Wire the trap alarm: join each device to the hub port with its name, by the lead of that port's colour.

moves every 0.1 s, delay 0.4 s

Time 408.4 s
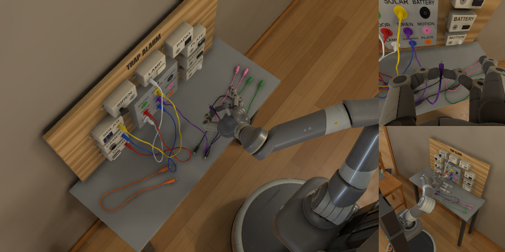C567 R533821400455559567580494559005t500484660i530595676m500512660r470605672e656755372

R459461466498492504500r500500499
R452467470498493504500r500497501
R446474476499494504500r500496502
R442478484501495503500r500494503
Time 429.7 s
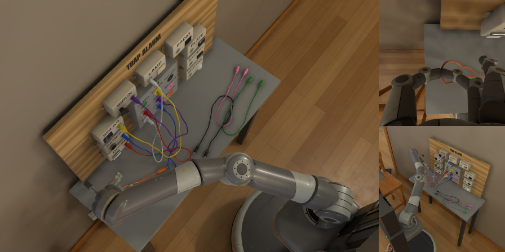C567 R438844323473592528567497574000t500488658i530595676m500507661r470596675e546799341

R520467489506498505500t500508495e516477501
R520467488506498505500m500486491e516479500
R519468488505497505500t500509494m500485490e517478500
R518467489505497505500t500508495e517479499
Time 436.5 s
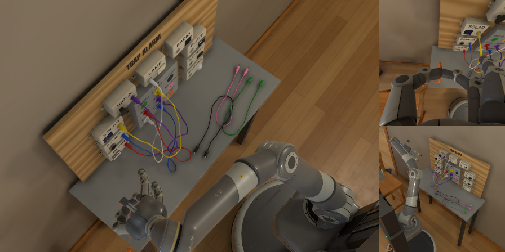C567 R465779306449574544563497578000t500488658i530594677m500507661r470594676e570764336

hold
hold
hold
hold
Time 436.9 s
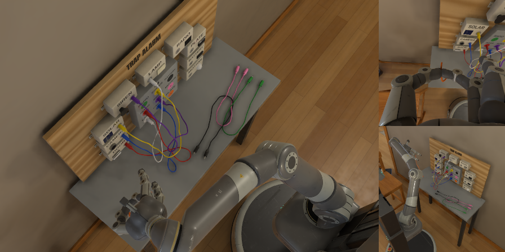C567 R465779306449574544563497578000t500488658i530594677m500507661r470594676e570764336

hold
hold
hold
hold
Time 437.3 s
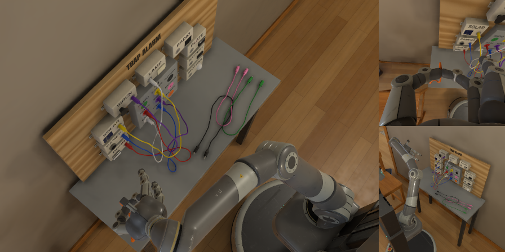C567 R465779306449574544563497578000t500488658i530594677m500507661r470594676e570764336

hold
hold
hold
hold
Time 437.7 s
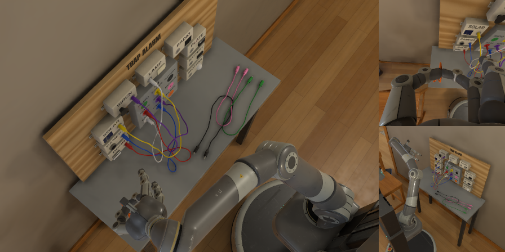C567 R465779306449574544563497578000t500488658i530594677m500507661r470594676e570764336

hold
hold
hold
hold
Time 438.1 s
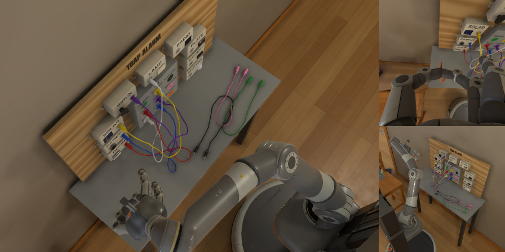C567 R465779306449574544563497578000t500488658i530594677m500507661r470594676e570764336

hold
hold
hold
hold
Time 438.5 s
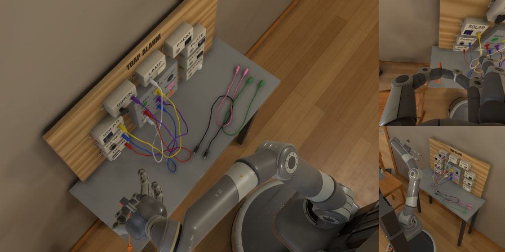C567 R465779306449574544563497578000t500488658i530594677m500507661r470594676e570764336

hold
hold
hold
hold
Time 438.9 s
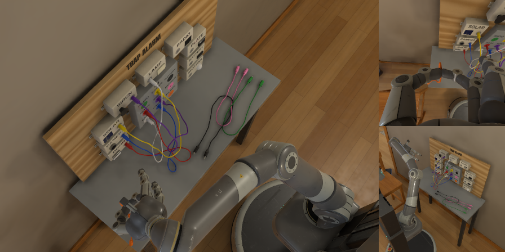C567 R465779306449574544563497578000t500488658i530594677m500507661r470594676e570764336

hold
hold
hold
hold
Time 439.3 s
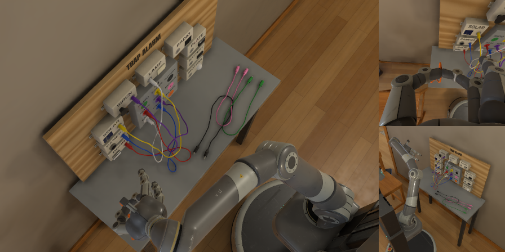C567 R465779306449574544563497578000t500488658i530594677m500507661r470594676e570764336

hold
hold
hold
hold
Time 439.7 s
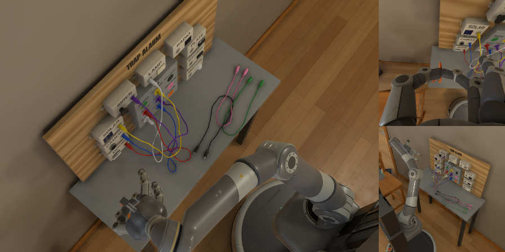C567 R465779306449574544563497578000t500488658i530594677m500507661r470594676e570764336

hold
hold
hold
hold
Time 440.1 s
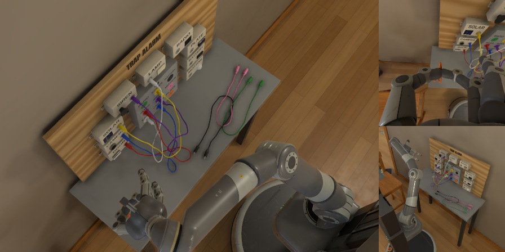C567 R465779306449574544563497578000t500488658i530594677m500507661r470594676e570764336

hold
hold
hold
hold
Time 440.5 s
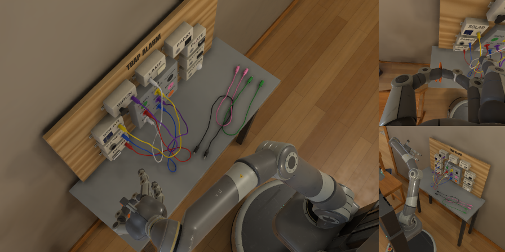C567 R465779306449574544563497578000t500488658i530594677m500507661r470594676e570764336

hold
hold
hold
hold
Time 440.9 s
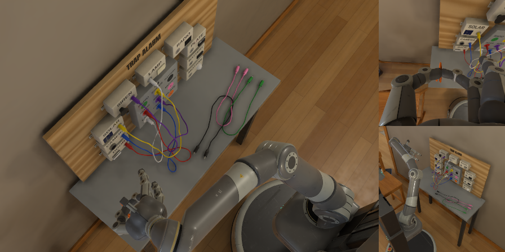C567 R465779306449574544563497578000t500488658i530594677m500507661r470594676e570764336

hold
hold
hold
hold
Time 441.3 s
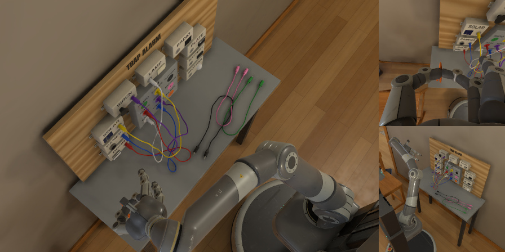C567 R465779306449574544563497578000t500488658i530594677m500507661r470594676e570764336

hold
hold
hold
R501503500
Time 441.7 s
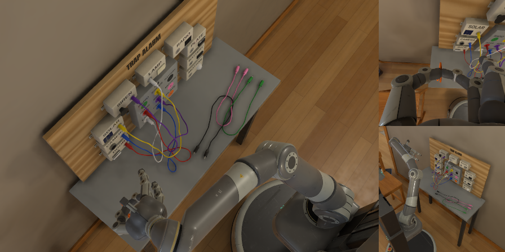C567 R465779306449574544563497578000t500488658i530594677m500507661r470594676e570764336

R501506500
R501509501
R501511501
R501512502t500508495m500487491
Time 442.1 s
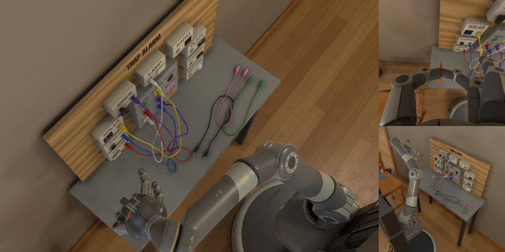C567 R465779306449574544563497578000t500488658i530594677m500507661r470594676e570764336

R501514502t500505497i500499500m500491494r500499501
R501514501t500504497m500492495
R501514501e499504508
R502514501i500501500r500501500e498504508
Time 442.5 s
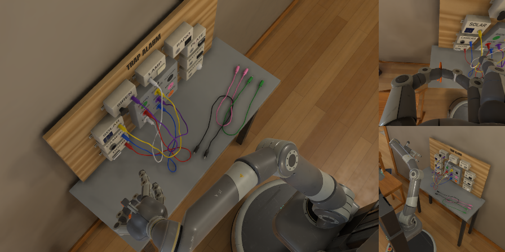C567 R465783306449574544563497578000t500488658i530594677m500507661r470594676e570764338

R502513503r500501500
R507511508
R513511514
R520512521e519495526
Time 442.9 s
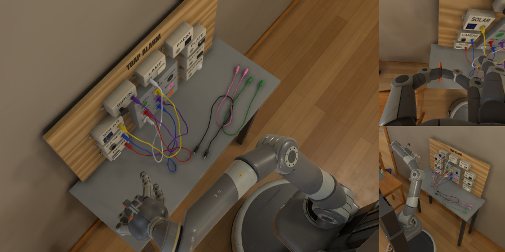C567 R466789307449574544563497578000t500488658i530593677m500507661r470594677e571764341

R525516525t500505497m500491494e523495531
R527519527500500499500m500491495e526495532
R528520528t500506497m500490494e527497531
R528521528t500507496m500489493e527500530
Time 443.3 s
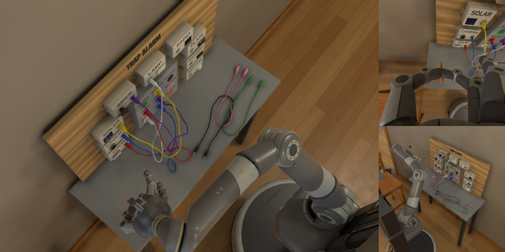C567 R468795310449574544563497578000t500488658i530595677m500507661r470595677e574764347

R528523527m500488492e526502529
R527525526t500508495m500486491e524504528
R526527525t500509494m500485490e522507527
R525528524t500508495m500487491e521509526
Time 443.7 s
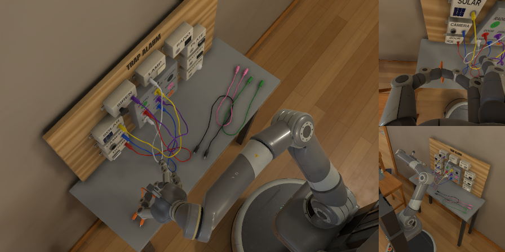C567 R480803322449574544562497578000t500488658i530594677m500507661r470595677e585762361

R524529523t500505497i500499500m500491494r500499500e520510525
R524530523m500492495e519511524
R523531523e519513524
R522532522i500501499e518515523
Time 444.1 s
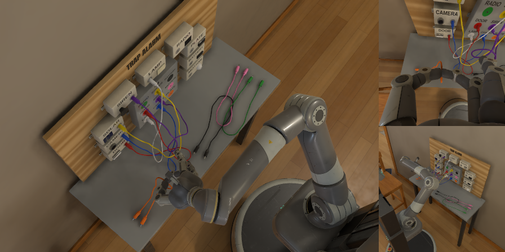C567 R492814334449574544562497578000t500488658i530594677m500507661r470595677e596764375

R522533521e517516521
R521534520e517517521
R520534520e516518520
R520535520e516520519
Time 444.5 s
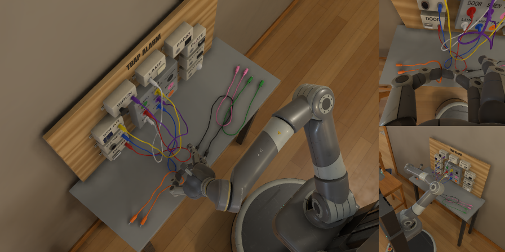C567 R502827344449574544563497578000t500488658i530593677m500507661r470594677e605769386

R519535520r500501500e516520518
R518533518501500498500e512517514
R516530516501500496500e508514510
R512524512501500495500e504510507
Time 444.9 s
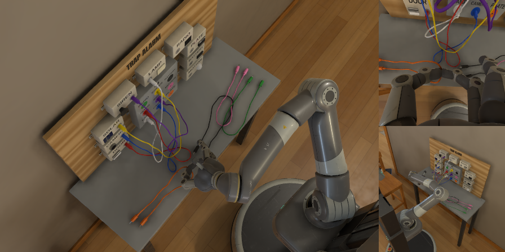C567 R512842353449574544563497578000t500488658i530594676m500507661r470594677e612777396

R508518508501501496500e500506504
R504509504e499502501
Re500499500
hold
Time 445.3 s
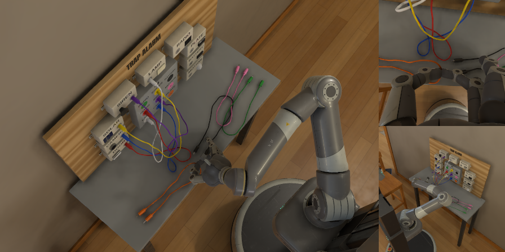C567 R519857361451575545562494578000t500488658i530594676m500507661r470595677e618785403

hold
hold
R500502500t500504497r500500499
R500505500t500501498i500508496m500497496r500508496
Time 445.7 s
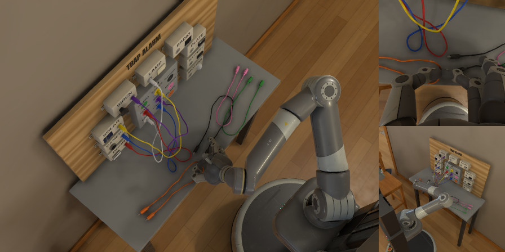C567 R522862364454576546563491577000t500488658i530594676m500507661r470595677e618787404

R500505500t500495499i500520489m500506498r500520488
R500503500t500491500i500524486m500512499r500527482
R500502500t500490500i500520486m500512500r500522485
Ri500513490
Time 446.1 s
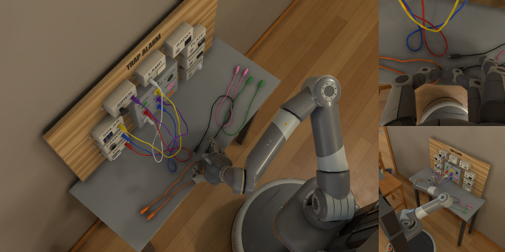C567 R522862364454576546563491577000t500488658i530595676m500507661r470595676e618787404

R500499500t500497500
R500498500
R500497499
R499495498
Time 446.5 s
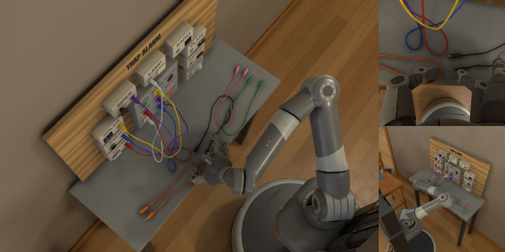C567 R522864364454576546563491577014t500480658i530620661m500518660r470622659e617787404

R498491498
R497487496e500495497
R498481492501499501500e500491494
R498475487e499483489
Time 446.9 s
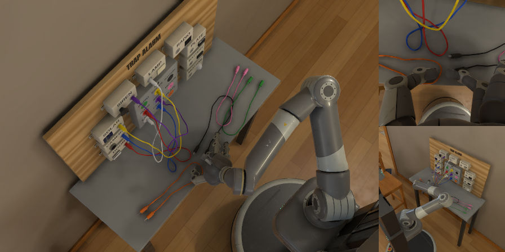C567 R521863363454576546563491577018t500478658i530625657m500520660r470625657e617787403

R496470477502499502500e492475481
R492470466503499504500e484470474
R488476456504496504500e476472471
R485484450504492503500e470479472
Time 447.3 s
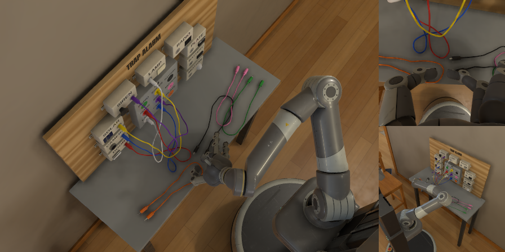C567 R521856361453575546562491578018t500478658i530625657m500520660r470625657e617784401

R481490448503488503500e468490477
R478494450503485503500e468500485
R473498455503481504500e467515498
R469501459503476505500e469530511
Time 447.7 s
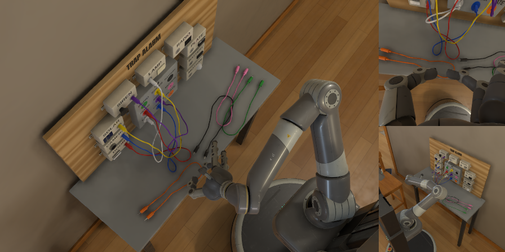C567 R517844345447571547559490580018t500478658i530625657m500520660r470625657e611772391

R468504466502471506500e484534521
R470506472501468506500e501532527
R476506482500468505500e515531532
R482507492500470504500e522537537
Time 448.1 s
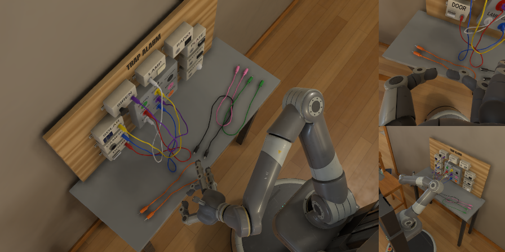C567 R506842323434565536538488592018t500478658i530625657m500520660r470625657e596771383

R485507499499472505500e521551540
R486509504499475504500e518559538
R486510509499477503500e519556532
R486511510498478503500
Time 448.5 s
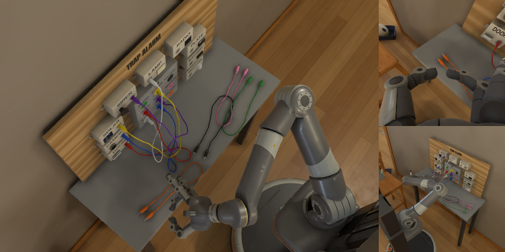C567 R493844311420560504495487599018t500478658i530625657m500520660r470625657e594783392

R488513512498481503500
R491516513499484502500
R494517514499485501500
R495517514499486501500e511518507
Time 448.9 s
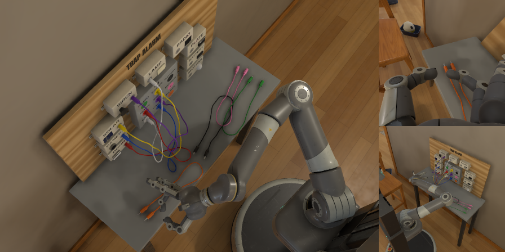C567 R487848312422557475460486591018t500478658i530625657m500520660r470625657e601804406

R498517515499489501500
R502515514500493501500
R502509508500497500500
R501503502500499500500
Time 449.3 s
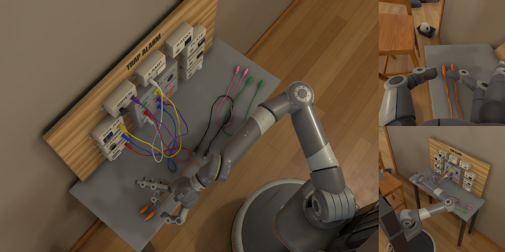C567 R484855316429555455439486578018t500478658i530625657m500520660r470625657e606816412

hold
hold
hold
R495503497502500501500
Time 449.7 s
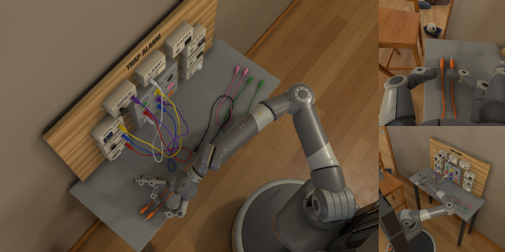C567 R484860320433554449433486573018t500478658i530625657m500520660r470625657e610824414

R489508493503500502500
R486512490503501502500
R486513489
R489511490501500501500
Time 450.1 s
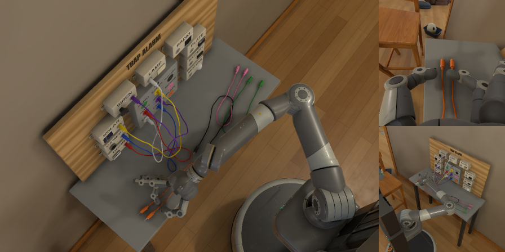C567 R484860320433554449433486573018t500478658i530625657m500520660r470625657e610824414

R492509493
R496504497
R499502500
hold
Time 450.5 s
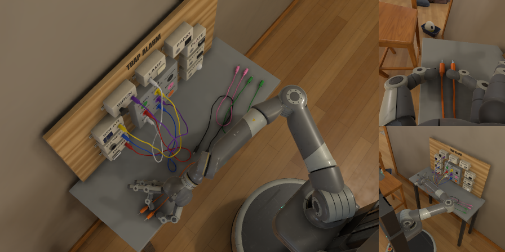C567 R478866316432554451433482572018t500478658i530625657m500520660r470625657e603824412

hold
Rt500506500m500495500
hold
Rm500495500
Rt500504500m500495500
Rt500503500m500495500
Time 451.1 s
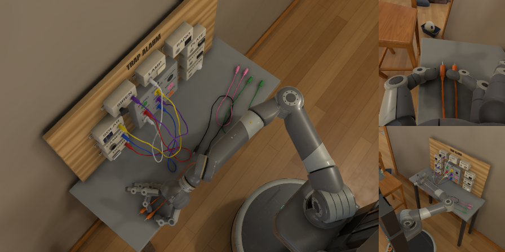C567 R476867315432554451433481572018t500478658i530625657m500520660r470625657e600825411

Rt500503500m500495500
Rt500501498i500499501m500496497r500499501
Rt500505496i500496504m500489493r500494505
Rt500510493i500492507m500483488r500493506
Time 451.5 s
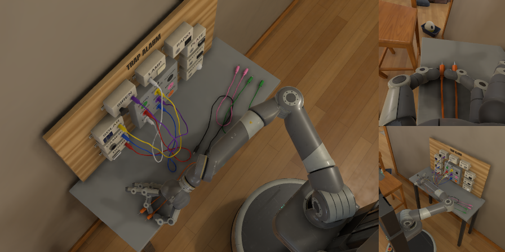C567 R476867315432554451433481572007t500484658i530625657m500514660r470625657e600825411

Ri500491507m500482488r500492506
Rt500512493i500492507m500481488r500492506
Ri500492506r500492506
R500500500i500492505r500492505
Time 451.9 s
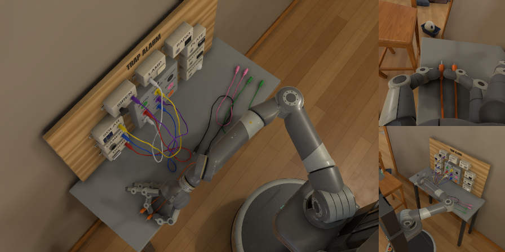C567 R476867315432554451433481572006t500484658i530624658m500513660r470623658e600825411

Ri500492505r500492505
Ri500493504r500492505
R501492499500501500500t500517489i500493504m500474482r500492505e499498499
R502478498499503499500t500518488i500494503m500472480r500492505e502485499
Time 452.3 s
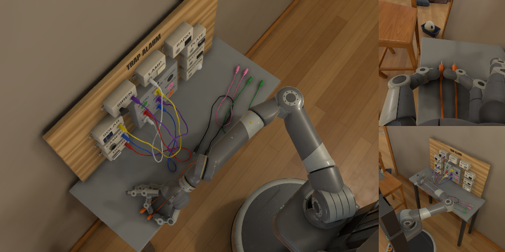C567 R476867315432554451433481572006t500484658i530613666m500513660r470613666e600825411

R505470498499507498500t500517489i500494503m500473482r500492505e502472496
R509471497500513497500t500515491i500495503m500477485r500493504e501471495
R510472496499516496500t500516490i500495502m500474483r500496502e499470493
R511475497499518496500t500518488i500497501m500472480e498464490
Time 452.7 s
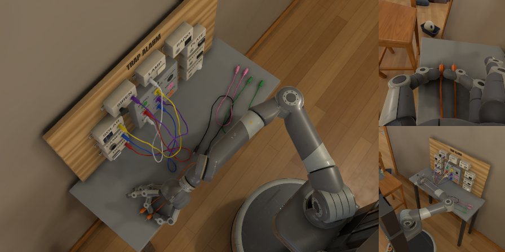C567 R476866315431554452434480572006t500484658i530604672m500513660r470606671e600824411

R513480499499520496500t500519487m500471479e498458486
R515484500499522495500i500499500r500499500e497454481
R516486502499524495500e496449475
R518487506499527495500r500498500e499443469
